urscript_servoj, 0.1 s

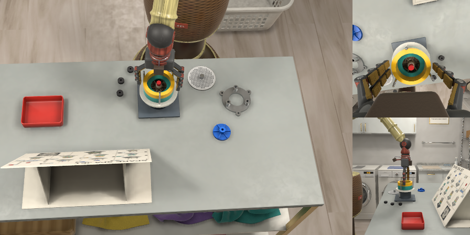R joints 3 14 34 92 0 40 -8, 578 -31 122, 0 0 -100, 9 -100 0, 121. Torso joints 260. Base. Camera 1419 79 1522, -46 -2 -89, -14 99 5
servoj([0.0580, 0.2359, 0.5892, 1.6121, -0.0029, 0.7021, -0.1419])
rq_move(21)
set_torso([0.260])
set_base([0.000, 0.000, 0.0000])

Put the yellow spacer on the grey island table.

servoj([0.0578, 0.2380, 0.5889, 1.6106, -0.0041, 0.7029, -0.1408])
rq_move(63)
